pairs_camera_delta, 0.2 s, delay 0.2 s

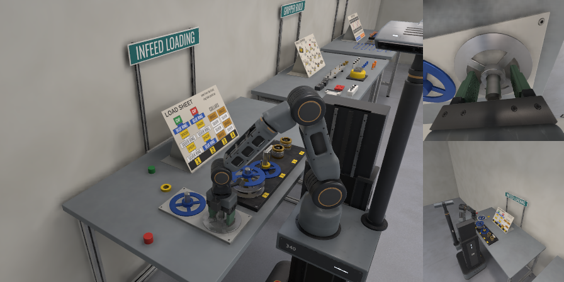R 36 267 1167, 2 88 48, 82 25 -51, 61. Base. Camera 824, -1 -88 -48

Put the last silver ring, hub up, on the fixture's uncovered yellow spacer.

position x=+0 y=+0 z=+0 grip=-31 | base forward=+0 left=+0 turn_left=+0.0
